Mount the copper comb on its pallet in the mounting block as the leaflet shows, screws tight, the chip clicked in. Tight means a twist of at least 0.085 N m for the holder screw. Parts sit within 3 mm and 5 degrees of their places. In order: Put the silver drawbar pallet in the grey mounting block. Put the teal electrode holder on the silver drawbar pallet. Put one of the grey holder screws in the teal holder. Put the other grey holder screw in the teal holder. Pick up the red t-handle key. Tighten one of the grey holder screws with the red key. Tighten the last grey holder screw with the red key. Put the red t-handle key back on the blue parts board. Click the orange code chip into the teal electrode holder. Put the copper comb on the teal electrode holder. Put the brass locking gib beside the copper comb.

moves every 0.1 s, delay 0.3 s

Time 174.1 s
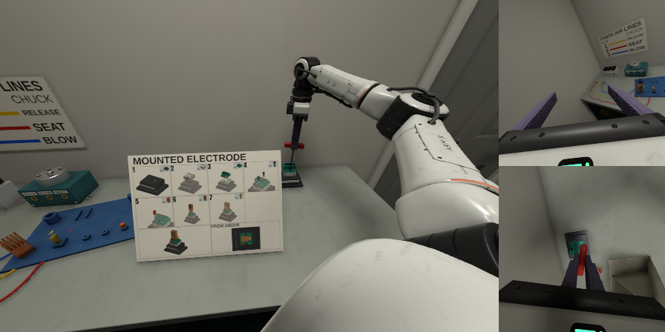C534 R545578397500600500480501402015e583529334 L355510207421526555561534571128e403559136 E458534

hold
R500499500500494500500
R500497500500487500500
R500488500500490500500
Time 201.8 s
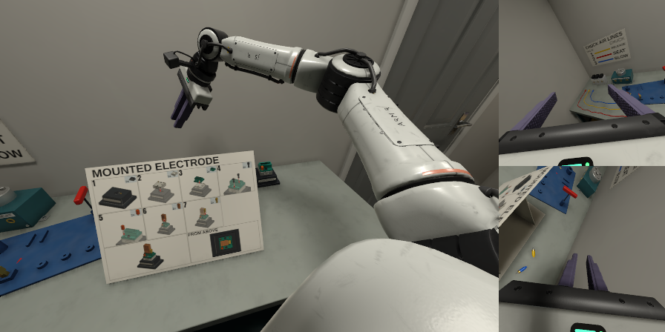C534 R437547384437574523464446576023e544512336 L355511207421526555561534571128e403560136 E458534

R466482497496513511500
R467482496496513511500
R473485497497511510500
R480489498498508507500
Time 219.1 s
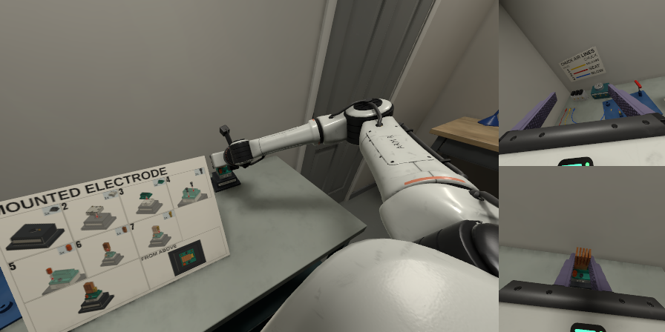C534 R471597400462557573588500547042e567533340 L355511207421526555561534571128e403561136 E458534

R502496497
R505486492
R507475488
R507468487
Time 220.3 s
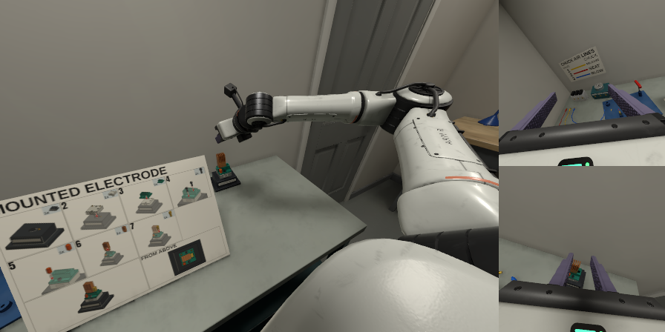C534 R479562392454557568576486563043e584525332 L355511207421526555561534571128e403560136 E458534

R504485500502494496500
hold
hold
hold
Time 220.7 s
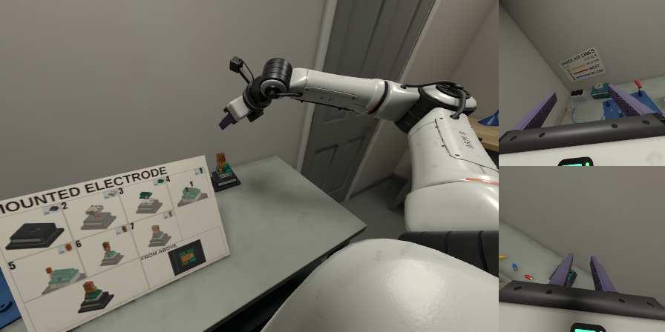C534 R482550392449558564564476573043e588524330 L355511207421526555561534571128e403560136 E458534

R500500500
hold
R501501500
Re500497499
hold
R499499500
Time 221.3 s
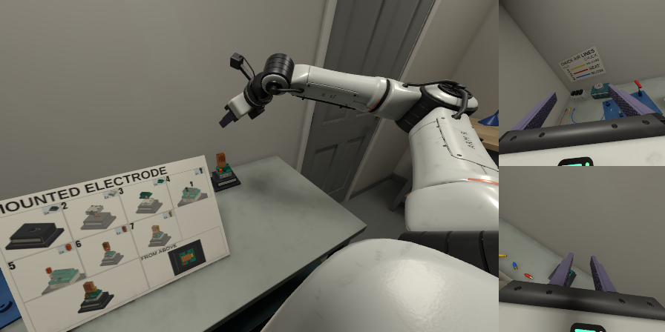C534 R483550392449558564564476573043e588524330 L355511207421526555561534571128e403560136 E458534

hold
B500500501
B500500505
B500500514
B500500525
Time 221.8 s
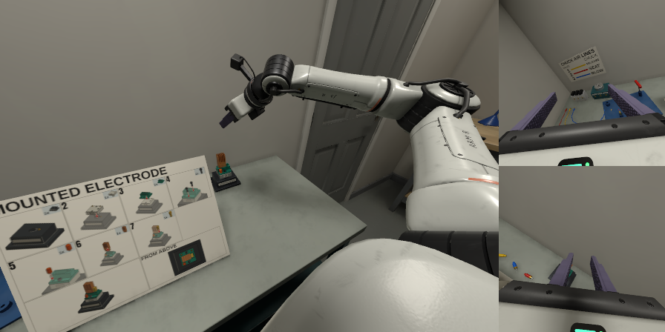C534 R483550392449558564564476573043e588523330 L355511207421526555561534571128e403560136 E458534

R499500500 L500500499 B500500534
B500500543
R499500499 L500500499 B500500551
B500500558
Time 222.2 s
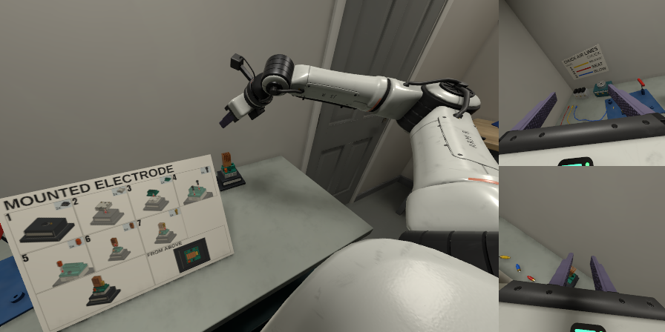C534 R483550392449558564564476573043e586523331 L355511207421526555561534571128e404560134 E458534

B500500565
R499500500 L500500499 B500500570
B500500574
B500500576
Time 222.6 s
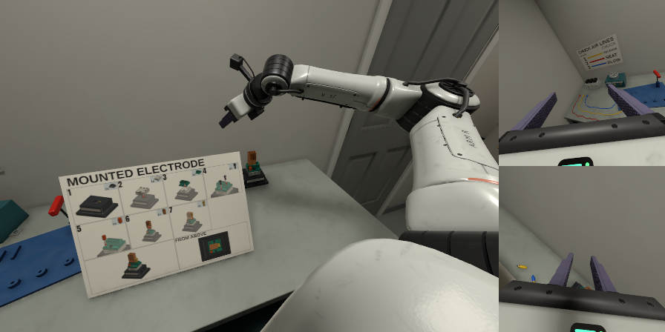C534 R482550392449558564564476573043e585523332 L355511207421526556561534571128e405560133 E458534

B500500577
R500499500 B500500577
B500500576
B500500573
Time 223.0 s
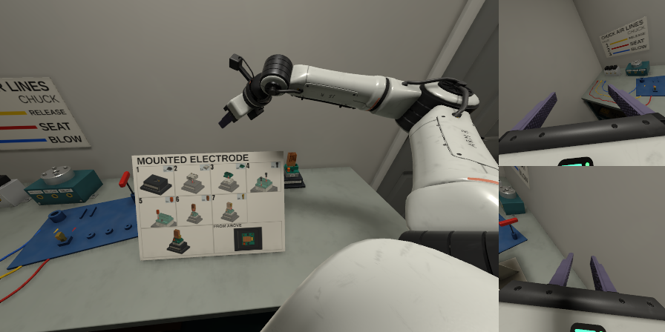C534 R482551392450558564564476573043e584523332 L355511206421526556562534571128e405561133 E458534

B500500569
B500500564
B500500558
R501500500 B500500551
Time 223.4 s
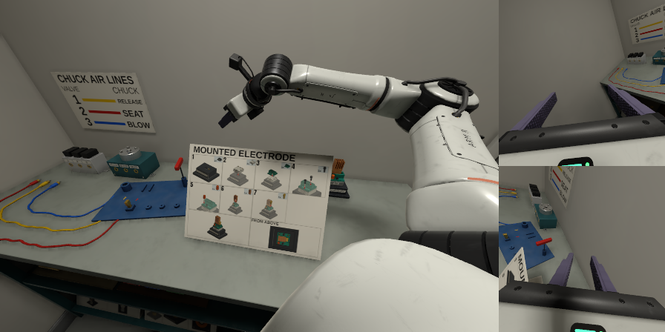C534 R482550392450558564564476573043e585523332 L355511206421526556562534571128e405561133 E458534

B500500542
R501500500 L500500501 B500500533
R501500500 B500500524
R501500500 L500500501 B500500514
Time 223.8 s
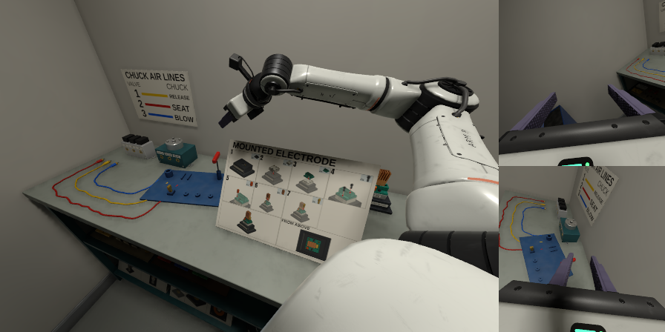C534 R482550392450558564564476573043e586523331 L355511206421526556562534571128e404561135 E458534

R502500500 L500500501
hold
hold
hold
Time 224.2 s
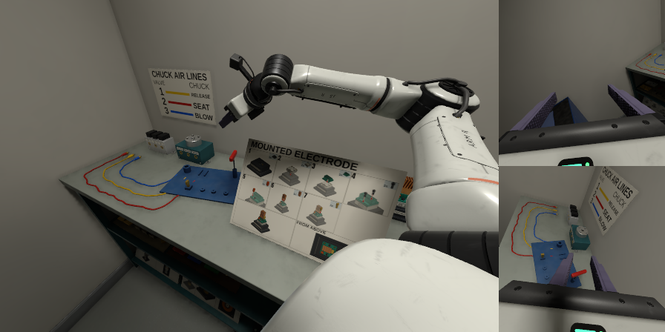C534 R482550392450558564564476573043e588523330 L355511207421526556562534571128e403560136 E458534

hold
R491509499497497498488
R481520498494494496500
R472530496492491493500
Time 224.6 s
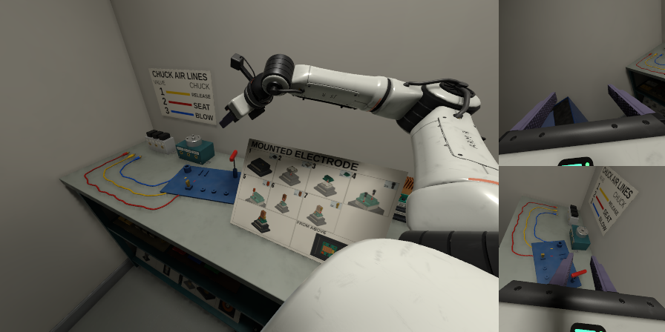C534 R483550392449558564564476573043e588523330 L355511207421526555561534571128e403560136 E458534

R466537494490489492500
R464540494489489492500
R464540494489488492500
R464539494489488491500
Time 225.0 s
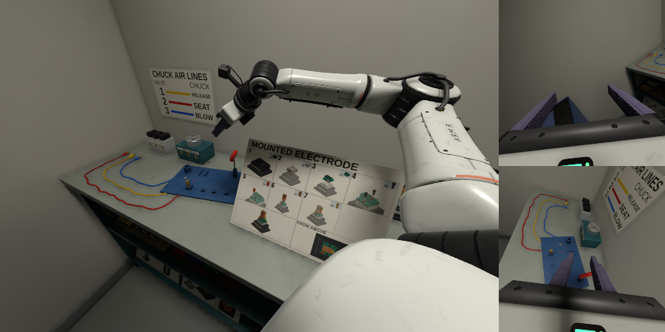C534 R471563390448570549552480583031e577520334 L355511207421526555561534571128e403560136 E458534

R464539495489488491500
R464539494489488492500
R465539494489489492500
R472542496492491494500
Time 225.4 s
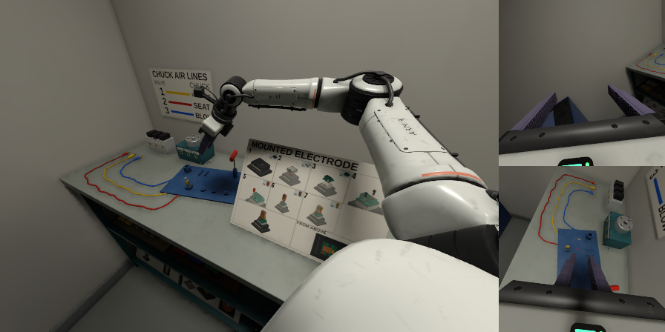C534 R455581387452584526533490594031e556522339 L355511207421526555561534571128e403560136 E458534

R480543498495494497500
R489535501
R495525502e490510500
R498513502501500500500
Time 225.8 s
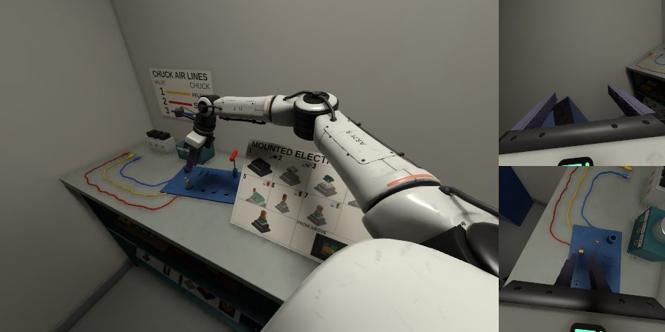C534 R442599385458591508519501598031e534532339 L355511207421527555561534571128e403560136 E458534

hold
hold
hold
hold
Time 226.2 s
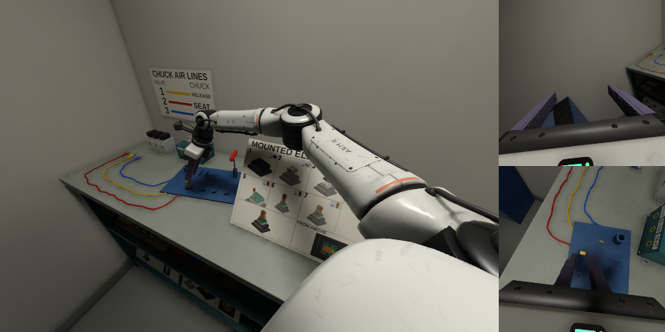C534 R441606385458591508519500598031e531535339 L355511207421526555561534571128e403560136 E458534

hold
R498508501
R496516501
R495519501
R496518502
R496515501
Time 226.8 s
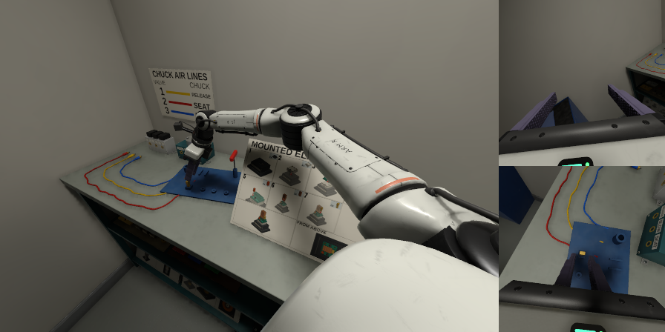C534 R440609386458591508519500598031e529537339 L355511207421526555561534571128e403560136 E458534

R497512500
R499506501
hold
hold
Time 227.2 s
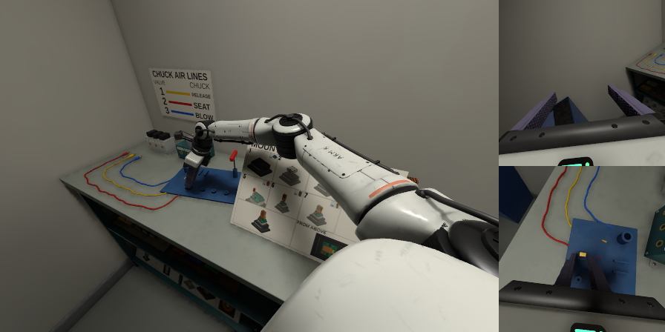C534 R438616386458591508519500598031e526541338 L355511207421526555561534571128e403560136 E458534

R500500500501500500469
hold
R500500500500500500500
hold
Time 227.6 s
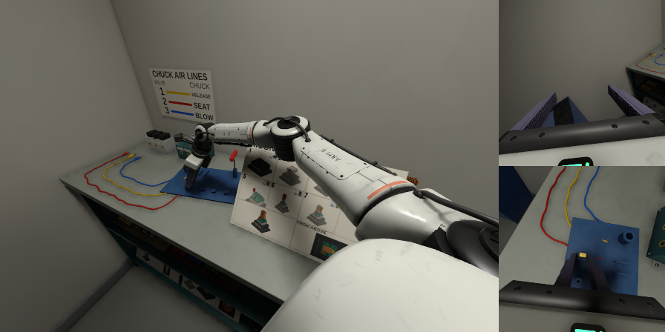C534 R438617386458591508519500598031e526542338 L355511207421526555561534571128e403560136 E458534

hold
hold
hold
hold
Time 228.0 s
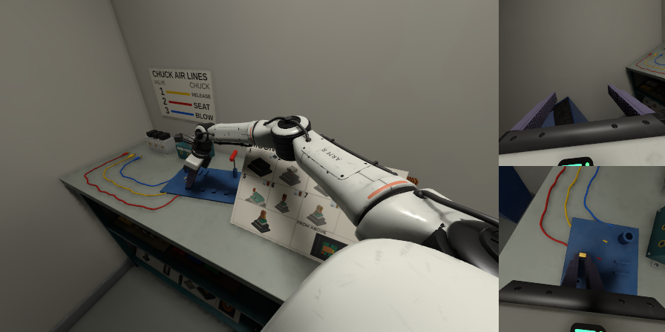C534 R438617386458591508519500598015e526541338 L355511207421526555561534571128e403560136 E458534

R500490500
R500478500
R501465501
R503457502501501501500
R510453505503502504500
R519453509505502508500
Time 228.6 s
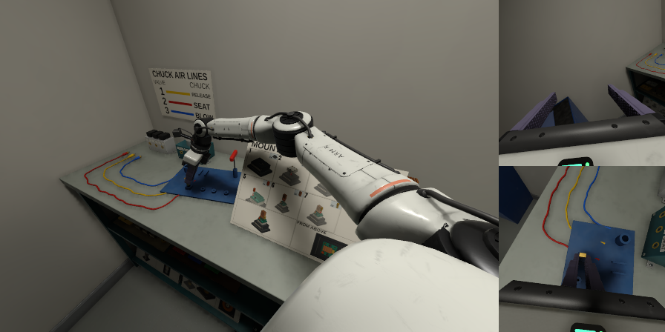C534 R438608386458590508519499598015e528537338 L355511207421526555561534571128e403560136 E458534

R526454513506503511500
R529455514507503512500e553484501
R529456514507503512500
R529456514507503512500
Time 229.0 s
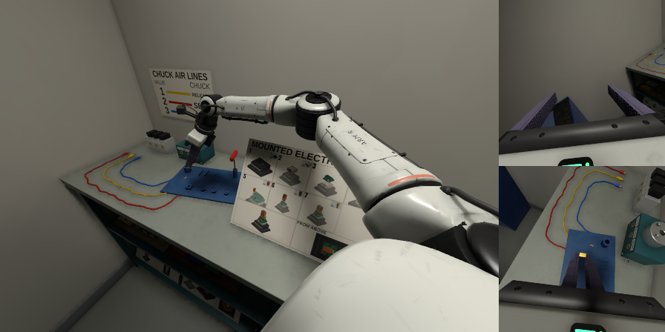C534 R446587390449584517523494597015e544528340 L355511207421526556561534571128e403560136 E458534

R528457515507504512500
R527460514507503511500
R522468510506502509500
R515477507504502506500
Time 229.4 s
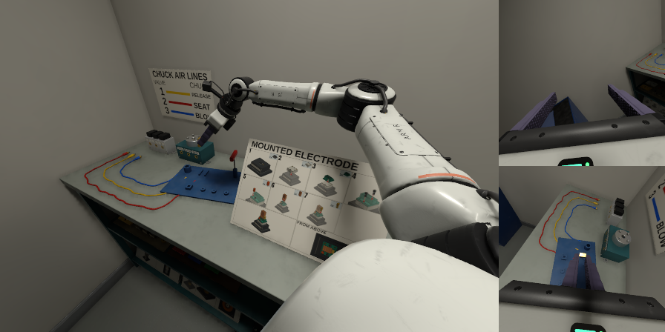C534 R459568397436571529530488595015e566525339 L355511207421526556561534571128e403560136 E458534

R507489504502501503500
hold
hold
R500500500
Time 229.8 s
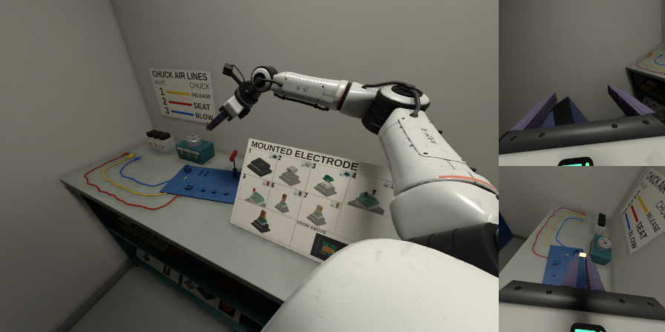C534 R466557400430562535534485593015e576526336 L355511207421526556561534571128e403560136 E458534

B500500499
R500499500 B500500493
B500500482
B500500470
R502500501 L500500501 B500500458
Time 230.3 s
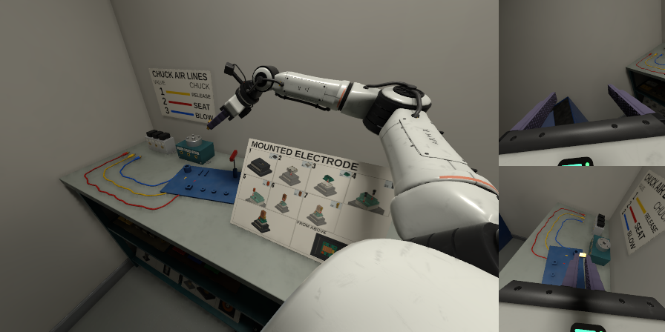C534 R466557400430562535534485593015e576526336 L355511207421526555561534571128e402560137 E458534

L500500502 B500500448
B500500439
R501500500 B500500433
R501500500500501500500 B500500429
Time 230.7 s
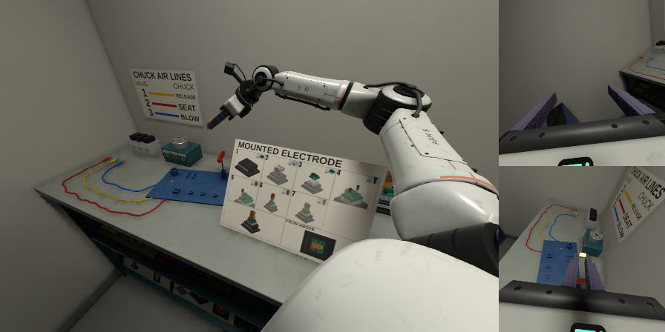C534 R466557401430562535534485593015e579526335 L355511207421526556561534571128e401560139 E458534

B500500427
B500500427
B500500430
B500500434
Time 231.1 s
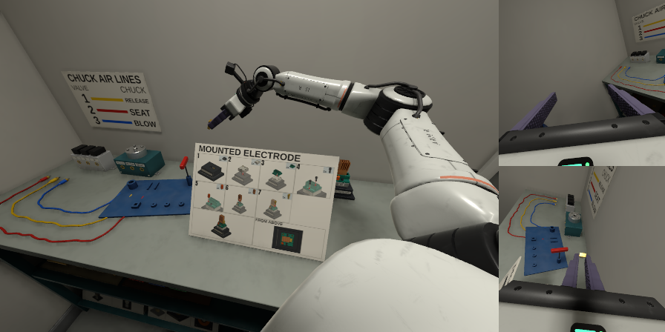C534 R466557401430562536535485593015e580526334 L355511207421527555561534571128e401560139 E458534

B500500441
B500500450
B500500460
R499500499 L500500499 B500500471
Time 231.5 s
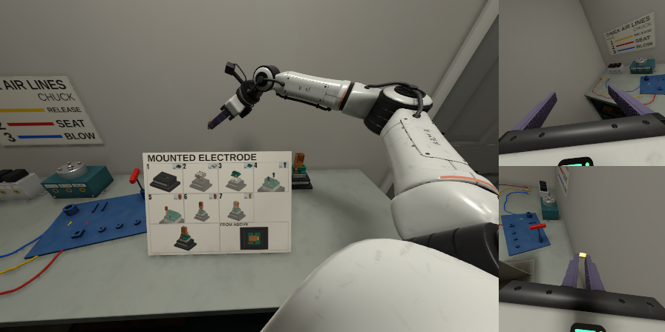C534 R466557401430562536535485593015e579526335 L355511207421527555561534571128e401560138 E458534

B500500484
R498500500 L500500498
hold
hold
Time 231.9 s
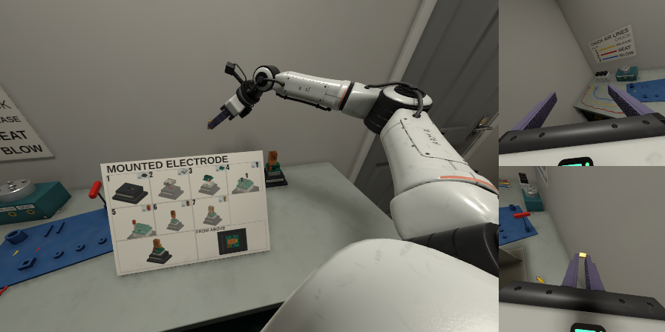C534 R466557400430562536535486593015e576526336 L355511207421527555561534571128e403560136 E458534

R500500500
R500500500500499500500
hold
hold
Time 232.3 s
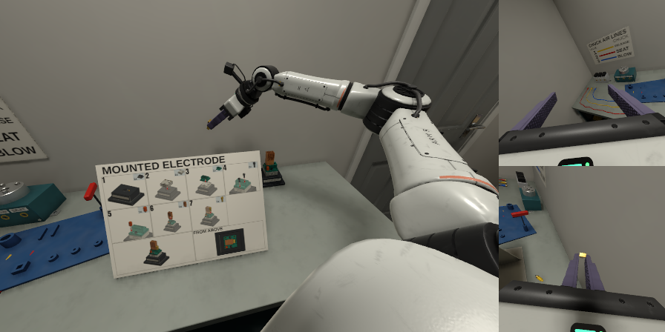C534 R466557400430562536535485593015e576526336 L355511207421526555561534571128e403560136 E458534

R511501501499498498500
R524502502498495496500
R537502503497492494500
R545503503497490491500
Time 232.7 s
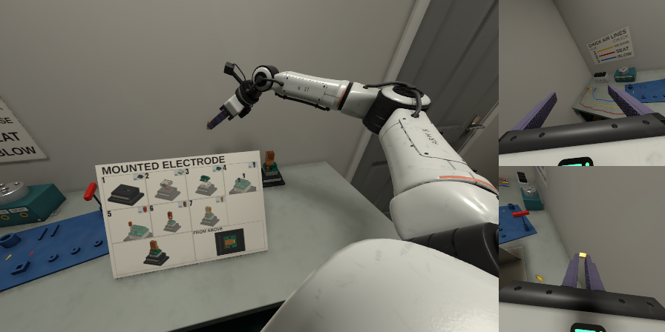C534 R466557400430562535533485593015e576526336 L355511207421526555561534571128e403560136 E458534

R549503503496490490500
R551503503496490490500
R552504504496489490500
R552503504496489490500
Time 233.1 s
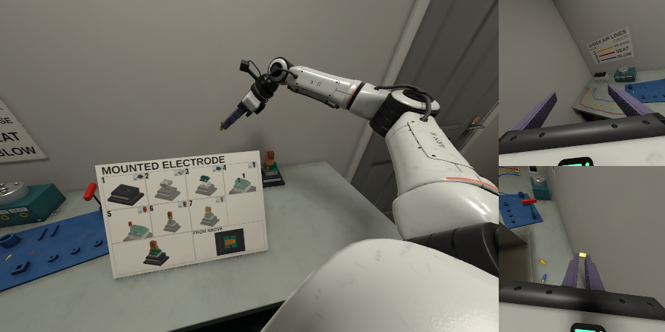C534 R484558402433571523520486597015e581528335 L355511207421526555561534571128e403560136 E458534

R551503504496489490500
R552504504496490490500
R552506504496490490500
R550511504496490490500
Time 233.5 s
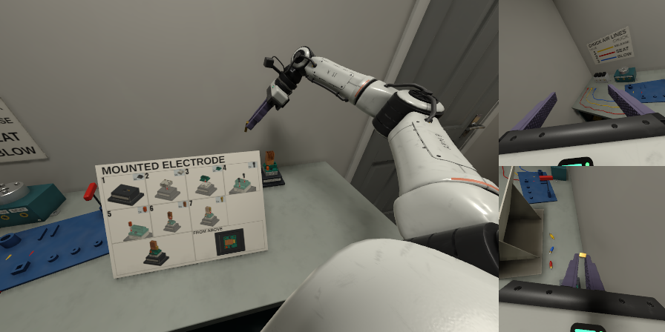C534 R507560404442581508501491600015e579527335 L355511207421526555561534571128e403560136 E458534

R541524503497491491500
R530536502498493492500
R516542501498496495500
R504543500499498498500
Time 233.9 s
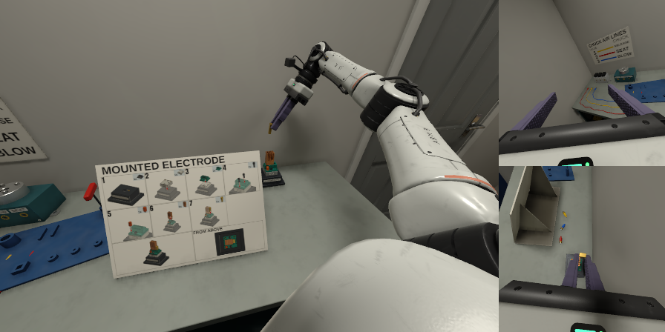C534 R529563406452588495485497599015e571525338 L355511207421526555561534571128e403560136 E458534

R498542500e515513497
R496539499e513512498
R493530499
R492520499
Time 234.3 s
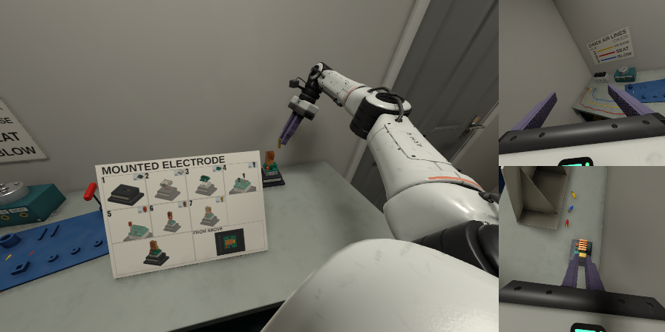C534 R534582406458590491479500598015e573532338 L355511207421526555561534571128e403560136 E458534

R494509499
R498502499
hold
hold
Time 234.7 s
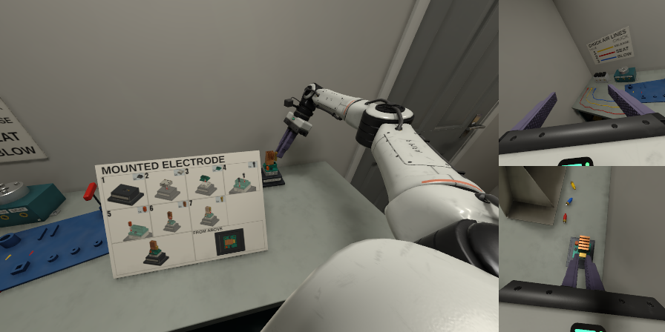C534 R532594405458590491479500598015e575535338 L355511207421526555561534571128e403560136 E458534

R499501500500500499500
R498503500499501499500
R498505500
R500507500500500500500
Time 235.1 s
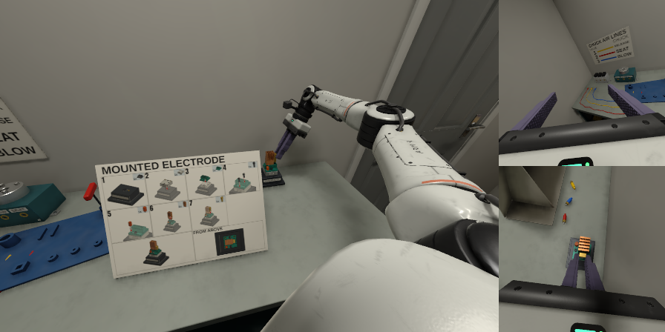C534 R531594405458590491479500598015e575535338 L355511207421526555561534571128e403560136 E458534

R500508500
R500510500
R500509500
R501507501
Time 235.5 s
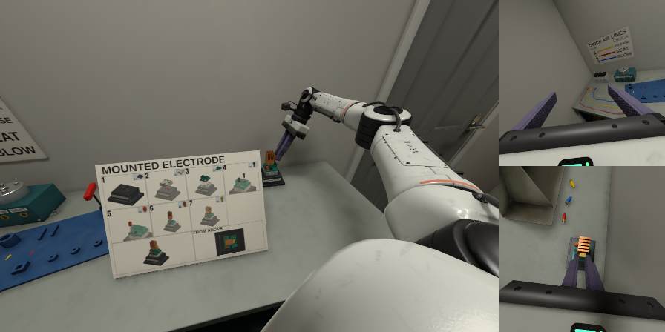C534 R531597405459591491480501598015e575536338 L355511207421526555561534571128e403560136 E458534

hold
hold
hold
R500502500500500500514
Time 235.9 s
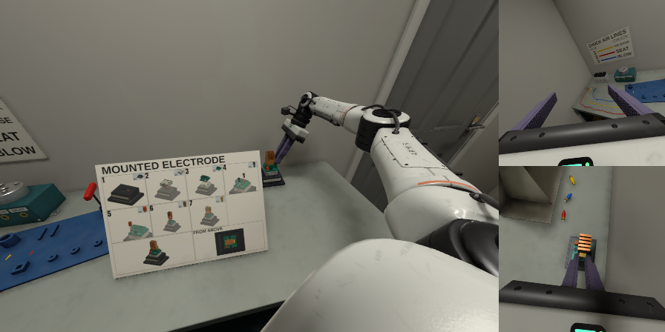C534 R531600405458590490480501598015e575537338 L355511207421526555561534571128e403560136 E458534

hold
hold
R500502500500500499500
hold
hold
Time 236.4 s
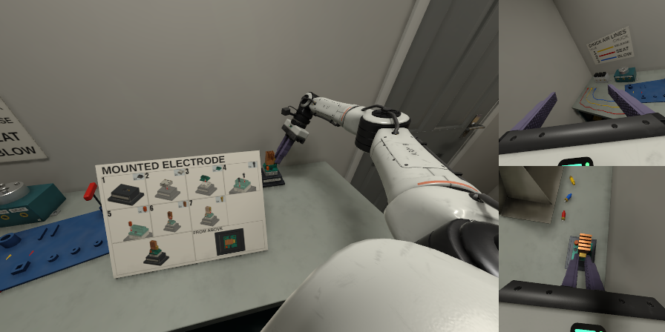C534 R531600405458590491480501598015e575537338 L355511207421526555561534571128e403560136 E458534

R500498500
R503490501
R507481502500500500511
R510474502
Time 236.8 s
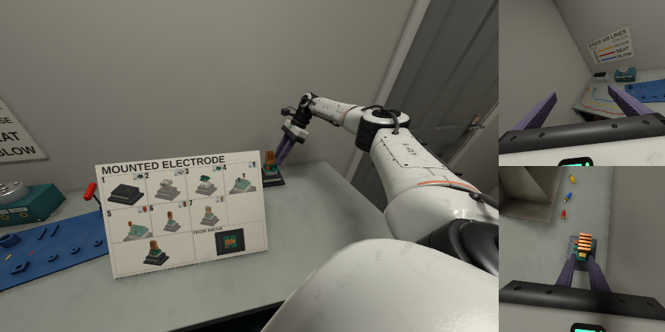C534 R531600405459591490480501598029e575537338 L355511207421526555561534571128e403560136 E458534

R511470500
R514467490
R518466478
R520469472
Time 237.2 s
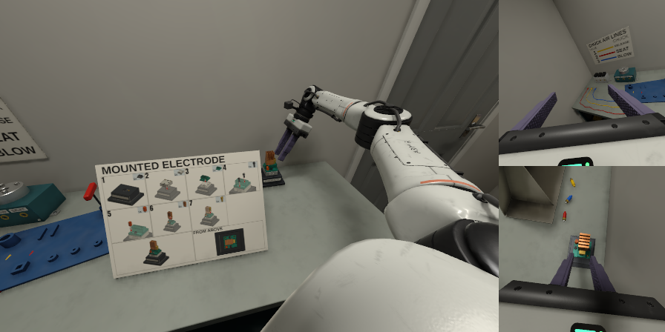C534 R534591406459591491480501598040e575534338 L355511207421526555561534571128e403560136 E458534

R518473471
R513479477
R509486484
R504493491
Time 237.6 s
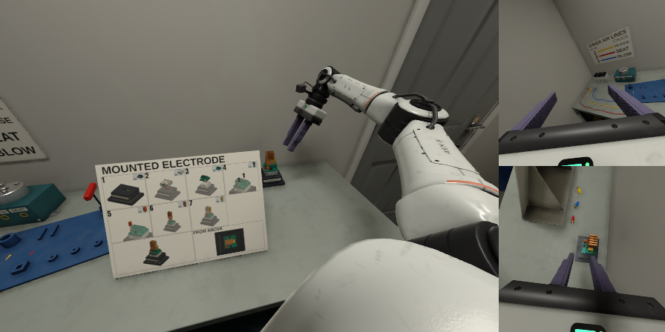C534 R542577396459591491480500598040e590532331 L355511207421526555561534571128e403560136 E458534

R501498497
hold
R500501500500500500500
hold
